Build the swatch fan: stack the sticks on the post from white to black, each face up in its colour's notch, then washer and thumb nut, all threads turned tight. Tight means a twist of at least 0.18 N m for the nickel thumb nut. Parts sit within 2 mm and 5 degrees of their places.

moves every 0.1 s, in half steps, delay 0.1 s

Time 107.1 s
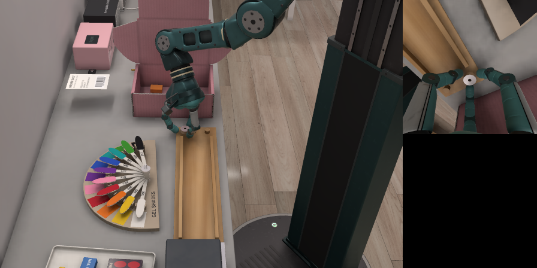C539 R497719521500600500449500586031t500476652i521512652m479512652e538628509

hold
Rt500505500i496498500m504498500
hold
Rt500505500i496498500m504498500
Rt500505500i496498500m504498500
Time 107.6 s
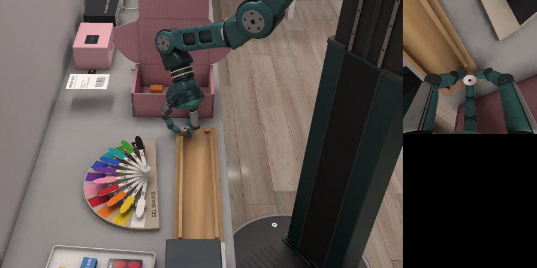C539 R496719521500600500449500586025t500480652i518510652m481511652e538627509

Rt500500499i496497500m500500501
Rt500502498i496498498m503498498
Rt500506497i493496496m508496496
Rt500507498i492496496m509495496
R501498498500500500500
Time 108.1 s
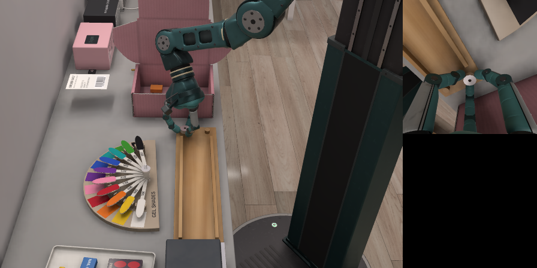C539 R496719521500600500450500586022t500481652i516509652m482510652e538627509

R501492498500500503500t500506498
R498478493503498508500
R496458486507496517500m508495496
R493442475507492525500
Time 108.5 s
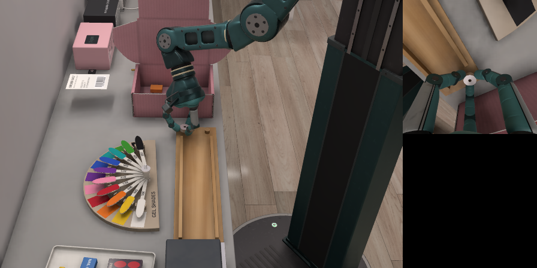C539 R496717520497600501449497586021t500481652i516509652m483510652e542630507

R484436457508488533500
R478440441510484538500
R473460431510480538500
R468478424505476534500
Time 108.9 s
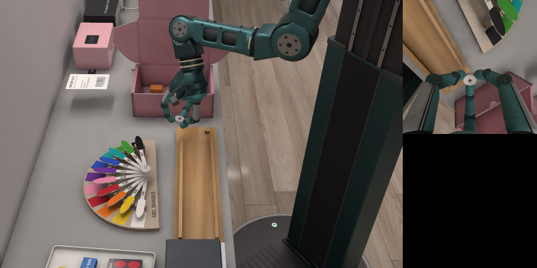C539 R492703512474596507445480581021t500481652i516509652m483510652e558635497

R464492423500476521500
R462498425498476509500
R461500426498476493500
R460500428500478479500
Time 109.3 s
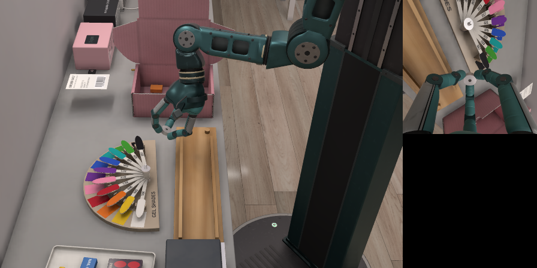C539 R484700495457590502436468570021t500481652i516509652m483510652e562636493

R460500428501478466500
R461500432502480462500
R468500445504484461500
R477502459505488464500
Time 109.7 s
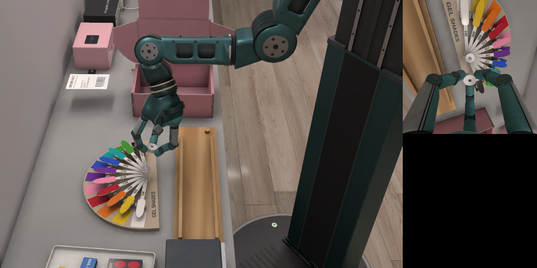C539 R476701479478598498420484558021t500481652i516509652m483510652e540630491

R487504475502492473500
R496506489502496483500
R503508497
R503508500
